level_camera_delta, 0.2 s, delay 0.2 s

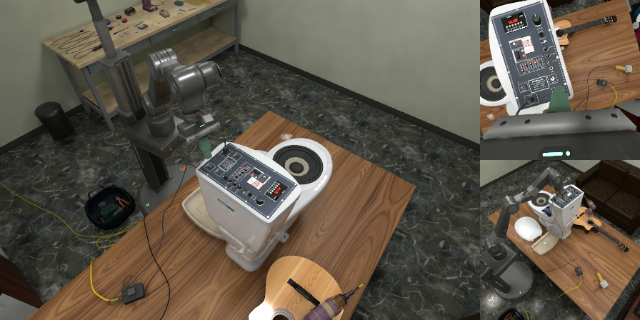R -94 645 562, 20 94 -26, -78 -1 -63, 0. Camera 1351, 1 77 64, 100 -1 0

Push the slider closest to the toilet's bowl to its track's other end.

R581522532500481499500
